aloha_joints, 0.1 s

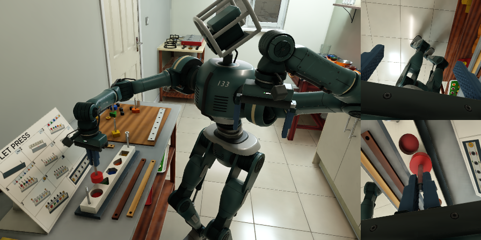R joints 82 19 -73 61 -103 98 13, 587 -138 159, -1 1 -100, 44 -90 -1, 9. L joints 157 66 -120 104 -57 115 -111, 336 350 424, 0 0 -100, 50 -86 0, 110. Torso joints 394. Base. Camera 874 621 740, -61 -64 -47, -74 68 3
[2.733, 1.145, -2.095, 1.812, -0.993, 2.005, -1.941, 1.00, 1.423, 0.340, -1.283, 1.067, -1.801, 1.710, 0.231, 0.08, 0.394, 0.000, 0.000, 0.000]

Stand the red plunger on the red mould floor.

[2.734, 1.145, -2.094, 1.813, -0.991, 2.005, -1.939, 1.00, 1.431, 0.209, -1.301, 0.877, -1.824, 1.659, 0.176, 0.00, 0.394, 0.000, 0.000, 0.000]
